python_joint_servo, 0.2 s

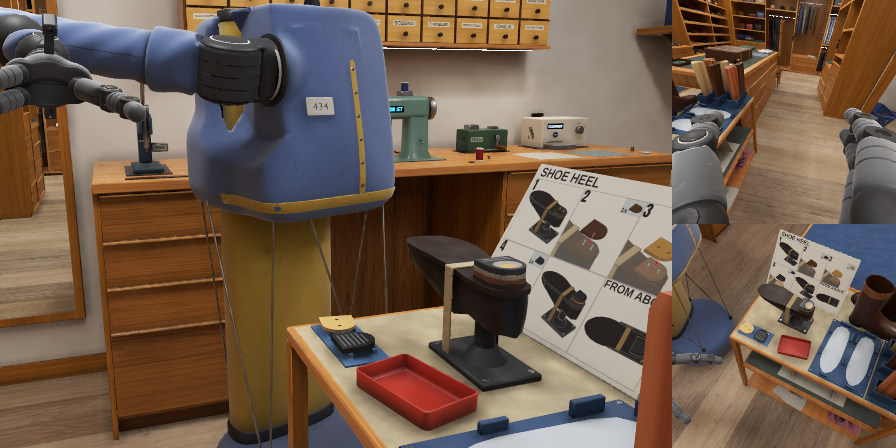R joints 75 128 -79 138 -10 -19 -172, 524 -691 387, 95 -16 -25, -16 -99 4, 152, tips 0 -92 177, 15 90 178, -15 90 178. Torso joints 602. Camera 1324 -863 416, -79 57 -22, 59 81 0
arm.servo_j([1.307, 2.240, -1.377, 2.415, -0.170, -0.327, -2.997])
arm.gripper.move(0.152)
arm.move_thumb(0.000, -0.092, 0.177)
arm.move_index(0.015, 0.090, 0.178)
arm.move_middle(-0.015, 0.090, 0.178)
torso.move(0.602)

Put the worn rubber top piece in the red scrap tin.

arm.servo_j([1.307, 2.241, -1.378, 2.415, -0.169, -0.327, -2.998])
arm.move_thumb(0.000, -0.091, 0.177)
arm.move_index(0.015, 0.089, 0.178)
arm.move_middle(-0.015, 0.089, 0.178)
